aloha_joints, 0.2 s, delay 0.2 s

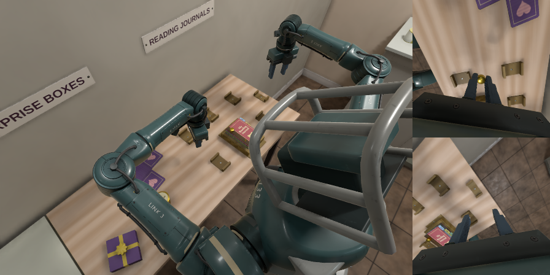R joints 117 64 -107 82 -80 99 -149, 478 -430 178, 0 -2 -100, -24 -97 2, 51. L joints 106 18 -100 96 -75 84 -30, 434 25 118, 0 1 -100, 97 -26 0, 17. Torso joints 298. Base. Camera 33 274 822, 46 -34 -82, -60 -80 -1
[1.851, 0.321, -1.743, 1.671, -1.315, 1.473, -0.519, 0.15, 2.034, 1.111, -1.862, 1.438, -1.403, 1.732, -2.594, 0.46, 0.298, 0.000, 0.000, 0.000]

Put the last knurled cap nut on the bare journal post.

[1.867, 0.153, -1.729, 1.621, -1.273, 1.448, -0.108, 0.08, 2.034, 1.111, -1.862, 1.438, -1.402, 1.732, -2.594, 0.46, 0.298, 0.000, 0.000, 0.000]
